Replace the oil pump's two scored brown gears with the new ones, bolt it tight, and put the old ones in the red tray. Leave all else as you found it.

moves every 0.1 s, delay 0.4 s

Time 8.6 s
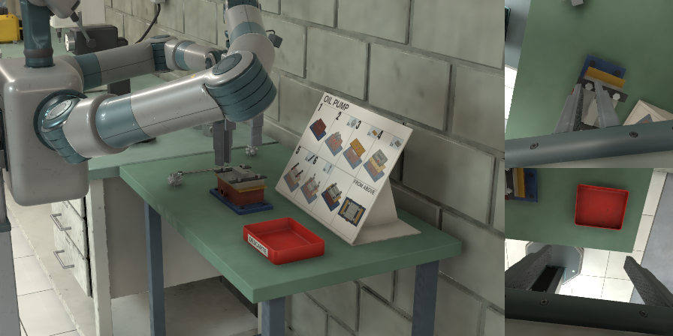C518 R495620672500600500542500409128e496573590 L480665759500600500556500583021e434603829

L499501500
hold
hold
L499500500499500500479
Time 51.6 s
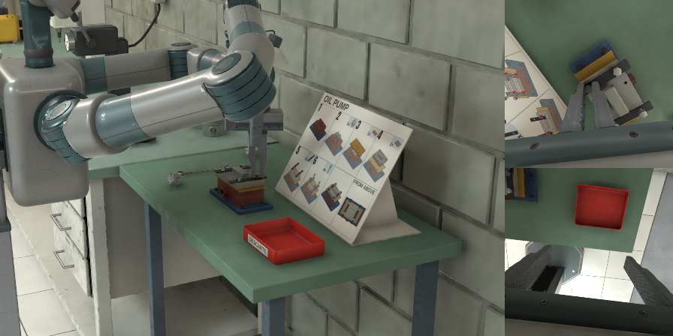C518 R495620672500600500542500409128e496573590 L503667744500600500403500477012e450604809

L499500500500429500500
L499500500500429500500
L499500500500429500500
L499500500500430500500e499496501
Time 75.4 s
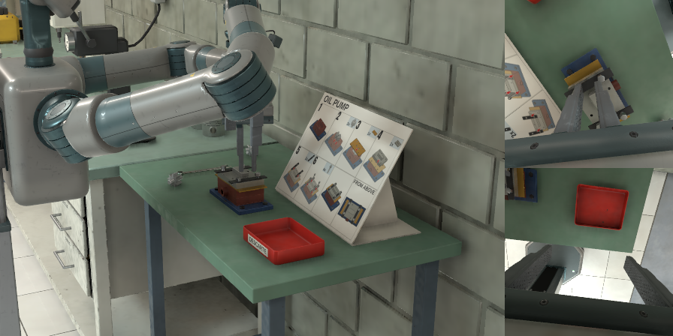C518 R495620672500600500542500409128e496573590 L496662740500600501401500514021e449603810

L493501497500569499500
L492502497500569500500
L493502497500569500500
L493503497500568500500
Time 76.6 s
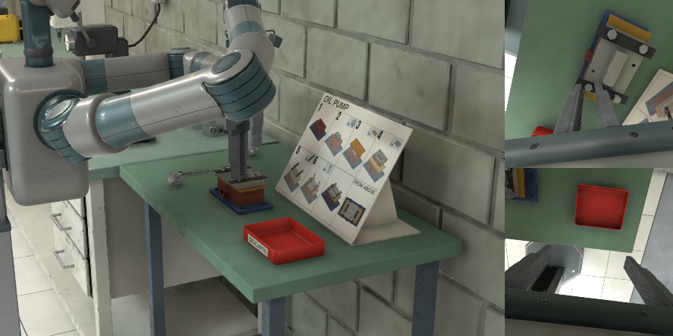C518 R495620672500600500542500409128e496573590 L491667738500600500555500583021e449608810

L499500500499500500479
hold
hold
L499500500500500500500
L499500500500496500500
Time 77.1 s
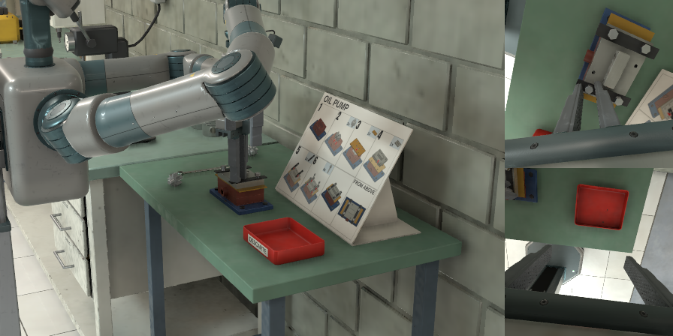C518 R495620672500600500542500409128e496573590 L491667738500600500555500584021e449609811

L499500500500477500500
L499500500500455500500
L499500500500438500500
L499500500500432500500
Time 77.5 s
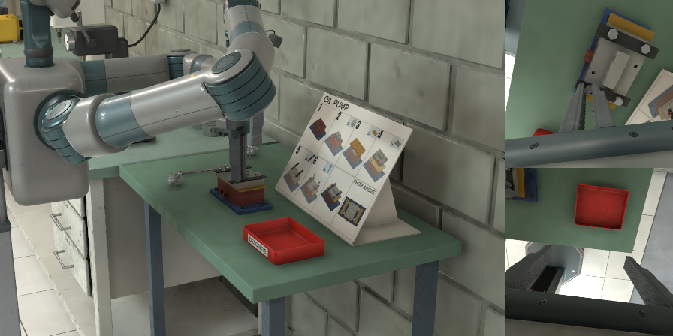C518 R495620672500600500542500409128e496573590 L491667738500600500554500584012e449609811

L498500500500430500500e500497501
L498500500500430500500
L498500500500430500500
L499500500500430500500
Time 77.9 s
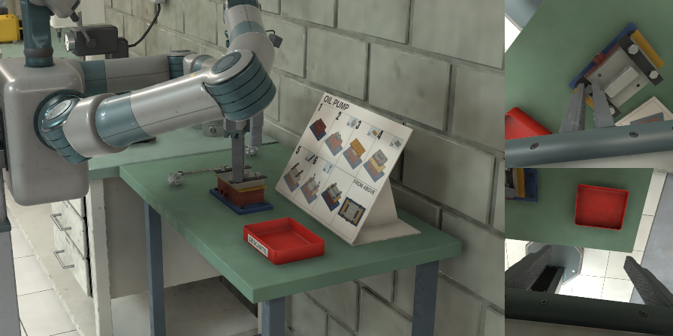C518 R495620672500600500542500409128e496573590 L491667738500600500487500599012e449609811

L499500500500430500500
L499500500500430500500
L499500500500430500500e501497499
L499500500500430500500
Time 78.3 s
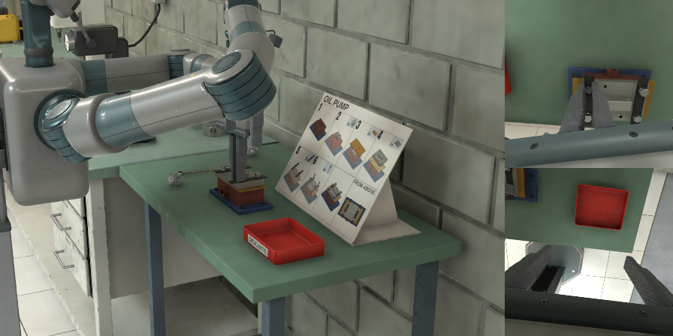C518 R495620672500600500542500409128e496573590 L491667738500600500425500566012e449609811

L499500500500430500500
L499500500500430500500
L499500500500430500500e500496499
L499500500500429500500
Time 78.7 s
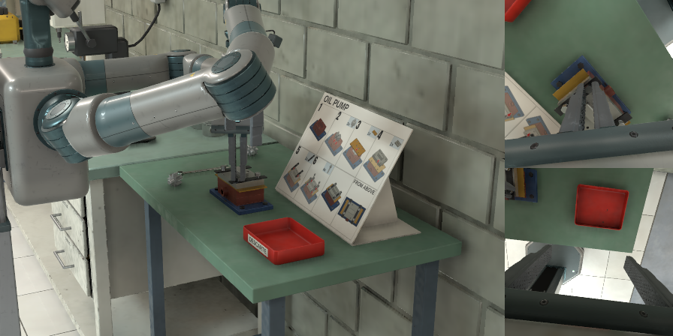C518 R495620672500600500542500409128e496573590 L491667738500600500402500479012e449608811

L499500500500428500500
L499500500500428500500
L499500500500429500500
L499500500500430500500
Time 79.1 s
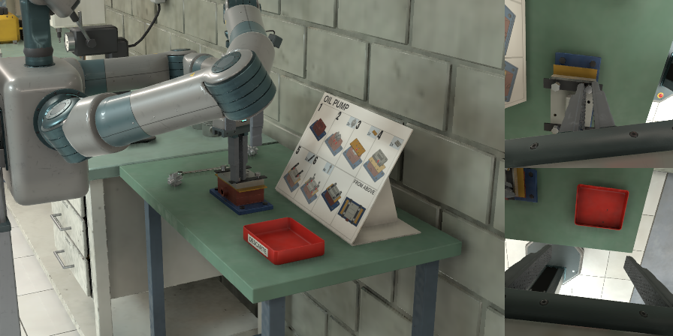C518 R495620672500600500542500409128e496573590 L491667738500600500441500420012e449608811

L499500500500430500500e500497500
L499500500500430500500
L499500500500430500500
L499500500500430500500
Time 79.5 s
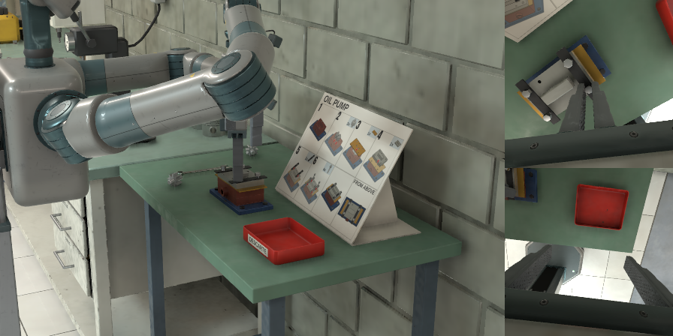C518 R495620672500600500542500409128e496573590 L491667738500600500520500402012e449608811

L499500500500432500500e500497500
L499500500500450500500
hold
L499500501500491500500
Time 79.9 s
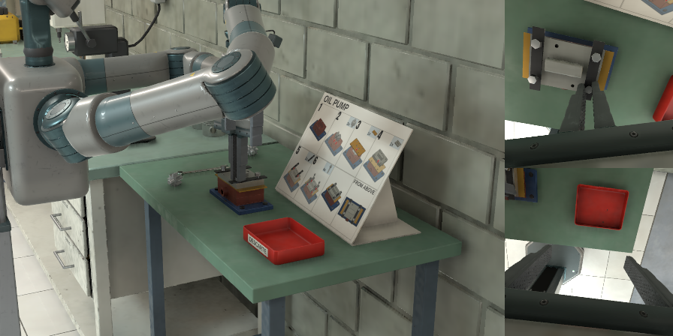C518 R495620672500600500542500409128e496573590 L491667738500600500586500448012e449607811

hold
hold
L499501500500500500510
L499501500500500500509
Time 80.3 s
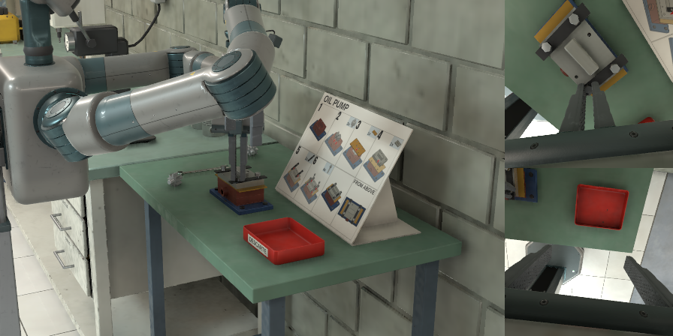C518 R495620672500600500542500409128e496572590 L491667738500600500599500489012e449606811

hold
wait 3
L499500501500503500500
L499500501500522500500
L499500501500545500500
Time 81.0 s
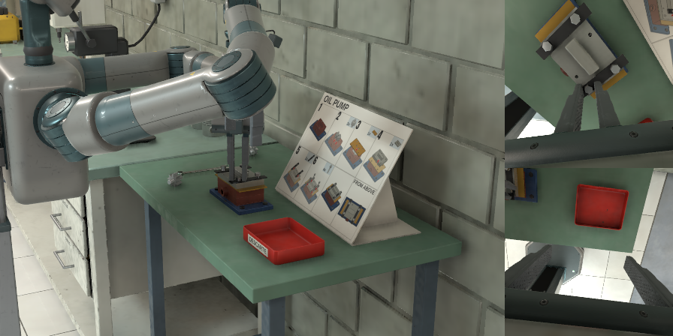C518 R495620672500600500542500409128e496572590 L491667738500600500599500490021e449606811

L498500500500563499500
L498500500500570499500
L498500500500572500500e500500499
L499501501500572500500
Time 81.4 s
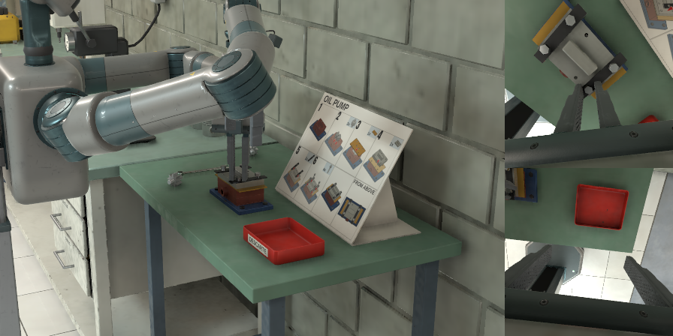C518 R495620672500600500542500409128e496572590 L491667738499600500595501469021e449607811

L500501501500573500500
L499500500500573500500e500498500
L499500500500573500500
L499501500500572500500
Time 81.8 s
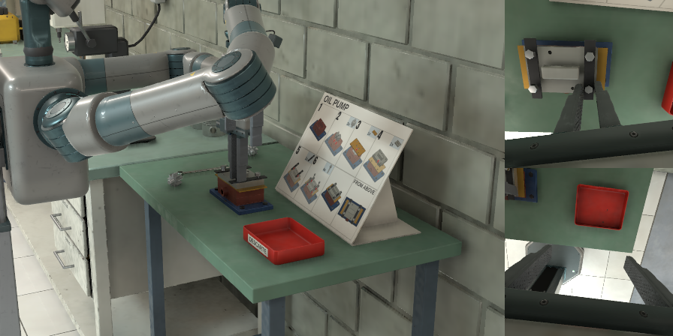C518 R495620672500600500542500409128e496573590 L491667738500600500541500409021e449607811

L499501500500572500500
L499501501500573500500
L499500500500573499500
L499500500500573499500e500499500
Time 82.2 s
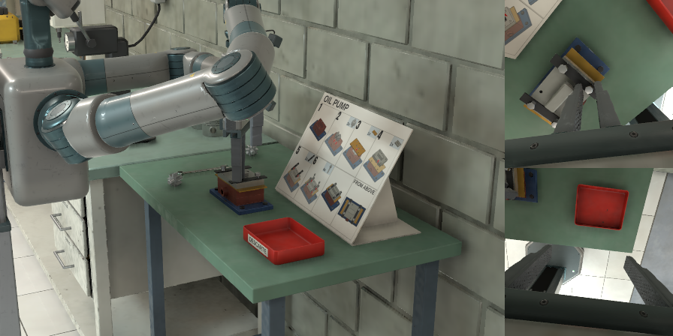C518 R495620672500600500542500409128e496573590 L491667738500600500449500414021e449607811

L499500500500572500500
L499500501500572500500
L499501501500573500500
L499501501500573500500
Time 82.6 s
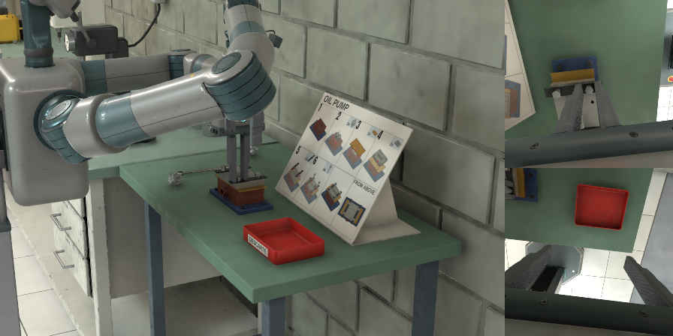C518 R495620672500600500542500409128e496573590 L491667738500600500402500482021e449609810

L498501500500573500500e500499501
L498500500500573500500
L498500500499573500500
L499500500499572500500
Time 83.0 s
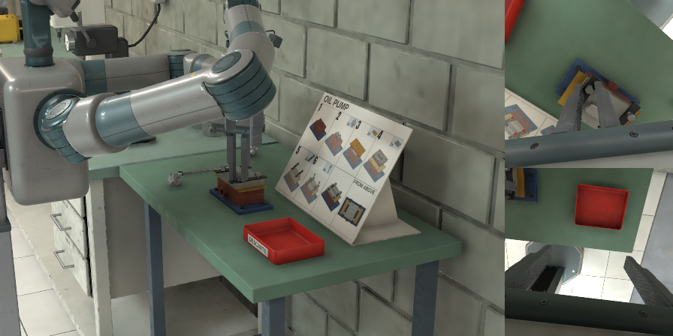C518 R495620672500600500542500409128e496573590 L491667738500600500416500554021e449609810

L499501500499572500500
L499501500500567499500e500499500
L499501500500559499500
L499500501500540500500
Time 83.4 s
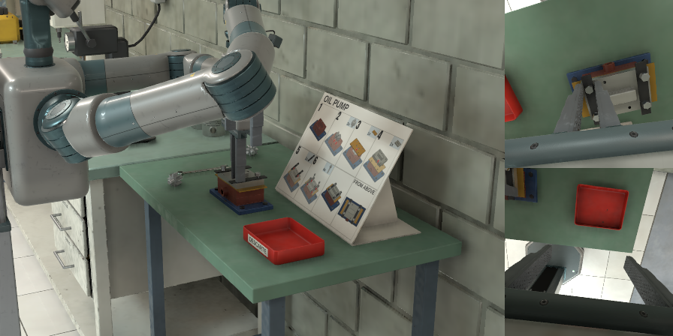C518 R495620672500600500542500409128e496573590 L491667738500600500486500599021e449609811

L499500501500521500479
hold
L499501500500502500500
hold
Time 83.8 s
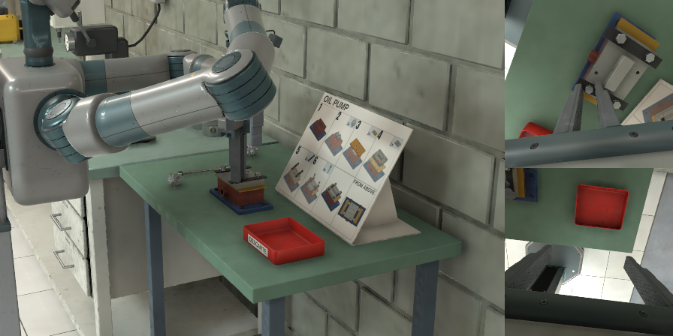C518 R495620672500600500542500409128e496573590 L491667738500600500553500585021e449609811

L499501500500499500500
L499501500500481500500
L499501500500459500500
L499500500500440500500
L499500500500432500500
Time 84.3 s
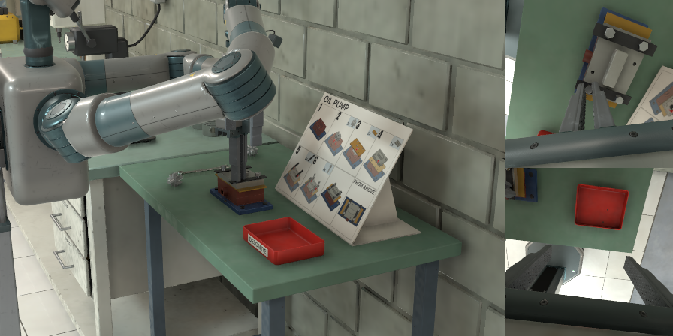C518 R495620672500600500542500409128e496573590 L491667738500600500559500581012e449609811

L499500500500430500500e500497501
L499500500500429500500
L499500500500429500500
L499500500500429500500
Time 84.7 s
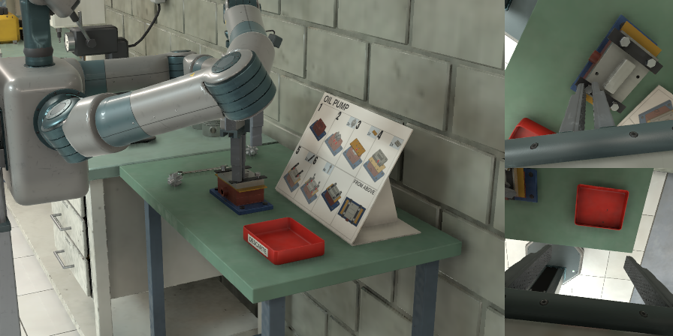C518 R495620672500600500542500409128e496573590 L491667738500600500516500599012e449609811

L499500500501430500500
L499500500501430500500e500496500
L499500500501430500500
L499500500500429500500
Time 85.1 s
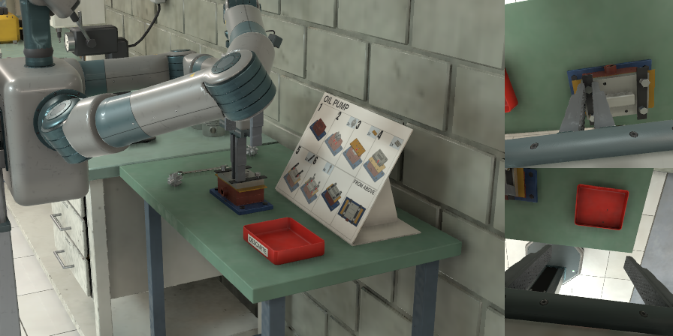C518 R495620672500600500542500409128e496573590 L491667738500600500430500571012e449609811

L499500500500429500500
L499500500500429500500
L499500500500429500500e500498500
L499500500500429500500
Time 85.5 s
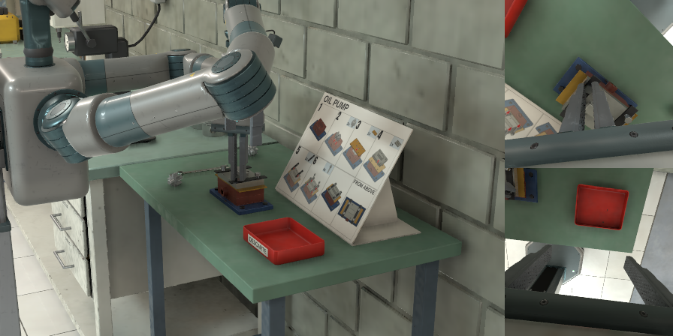C518 R495620672500600500542500409128e496573590 L491667738500600500400500496012e449608811

L499500500500429500500
L499500500500430500500
L499500500500430500500e500497500
L499500500500430500500
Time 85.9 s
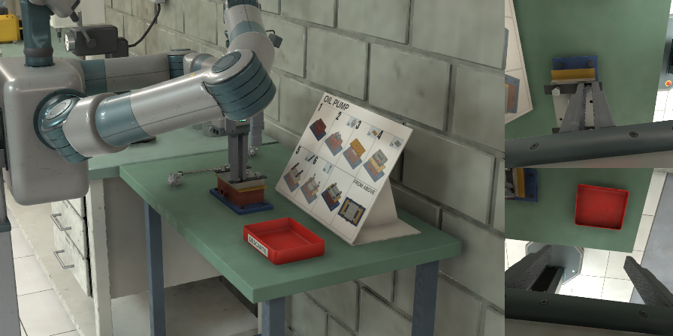C518 R495620672500600500542500409128e496573590 L491667738500600500428500431012e449608811

L499500500500429500500
Re499500501 L499500500500429500500e500496500
L499500500500429500500
L499500500500429500500
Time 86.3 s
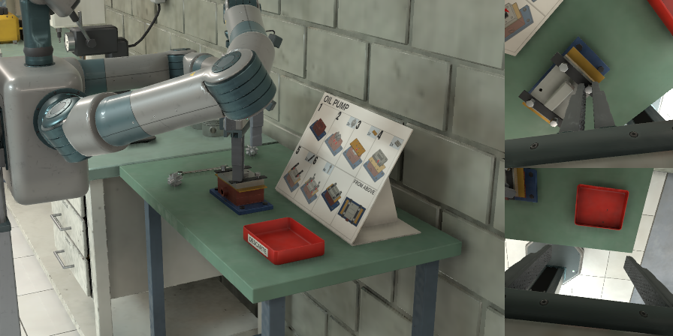C518 R495620672500600500542500409128e496572590 L491667738500600500502500400012e449607811

L499500500500430500500
L499501500500444500500
L499501500500466500500
hold
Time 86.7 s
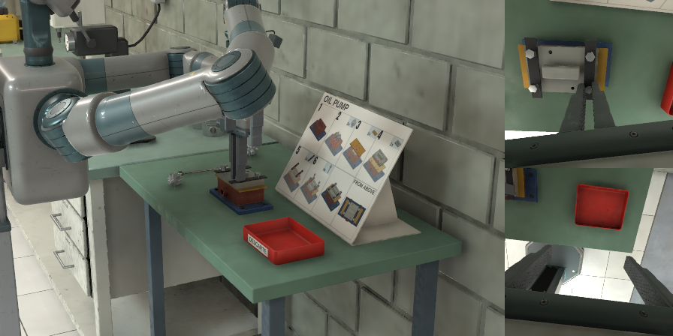C518 R495620672500600500542500409128e495572590 L491667738500600500582500443012e449606811

hold
hold
L499501500500500500510
L499501500500500500509
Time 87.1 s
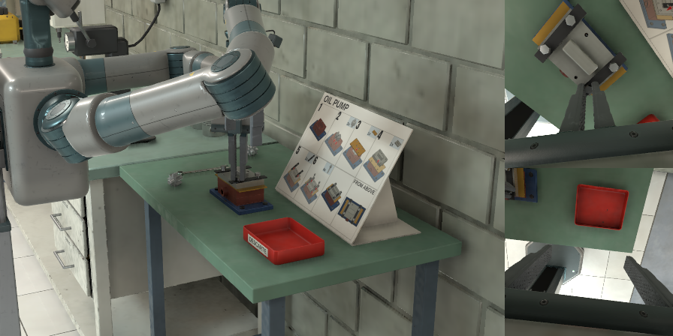C518 R495620672500600500542500409128e495572590 L491667738500600500599500490012e449606811

hold
L499500501500515500500
L499500501500538500500e500499500
L499500501500559500500
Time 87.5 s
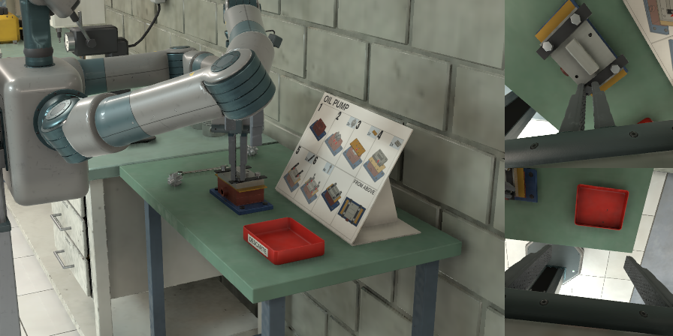C518 R495620672500600500542500409128e495572590 L491667738500600500600500490022e449606811

L498501500500569500500
L498501500500572500500
L498501500500573500500e500500500
L499500501500573500500
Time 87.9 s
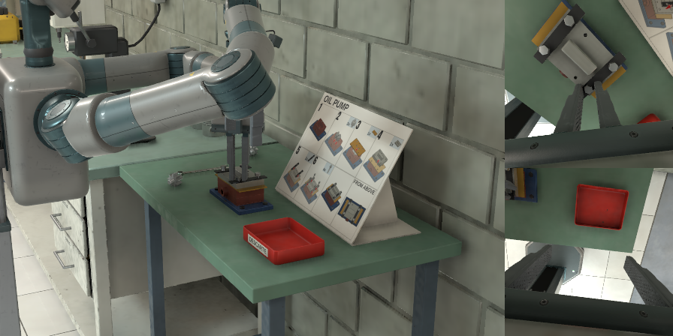C518 R495620672500600500542500409128e495572590 L491667738500600500594500466021e449606811

L499500501500573499500
L499500500500573500500
L499501500500573500500
L499500500500572500500
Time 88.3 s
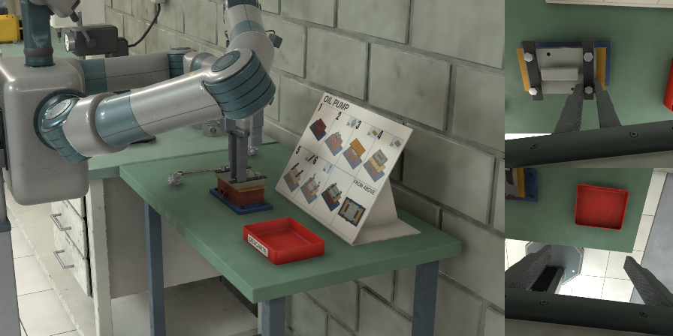C518 R495620672500600500542500409128e495572589 L491667738499600500527500404021e449607811

L499500500500572499500e500500500
L499500501500572499500
L499500501500573500500
L499501501500573500500
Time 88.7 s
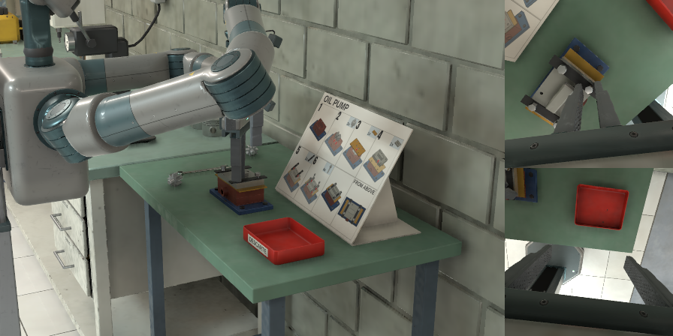C518 R495620672500600500542500409128e495572589 L491667738499600500445500416021e449608810

L499501500500573500500e501500500
L499501500500573500500
L499500500500573500500
L499500500499573500500
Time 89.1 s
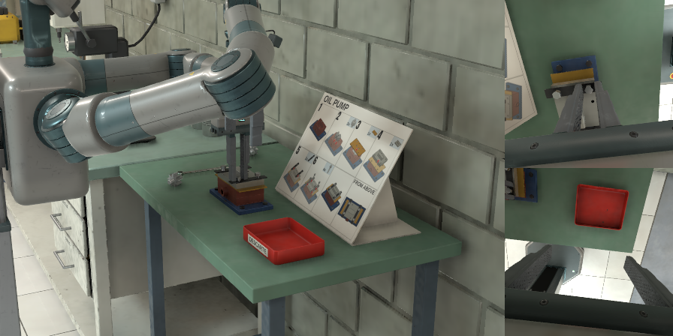C518 R495620672500600500542500409128e495572589 L491667738500600500403500476021e449608810

L499500500499572500500e500499501
L499501501499572499500
L499501501500572499500
L499500500500573499500
